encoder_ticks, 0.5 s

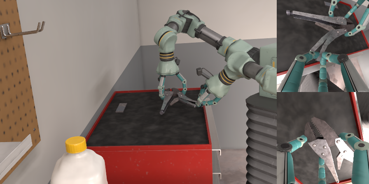R joints -17 119 22 117 -94 99 106, 359 -405 1047, -4 -3 -100, 20 98 -4, 90, tips 0 -55 148, 54 25 146, -41 18 147. L joints 96 3 -83 116 -128 66 -7, 352 -232 1044, 12 -71 -70, -39 -68 62, 2, tips 0 6 144, 9 -12 146, -6 -2 144. Torso joints 324. Camera 1328 678 1499, -57 -77 -29, -79 61 -8
1860,3407,2294,3382,973,3177,3251,90,0,-55,148,54,25,146,-41,18,147,3138,2076,1098,3365,589,2799,1970,2,0,6,144,9,-12,146,-6,-2,144,324

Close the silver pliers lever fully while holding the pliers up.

1865,3407,2294,3390,972,3173,3227,76,2,-46,148,5,5,134,-11,25,140,3120,2083,1106,3277,738,2737,1763,21,0,-12,132,-17,12,122,19,11,123,324
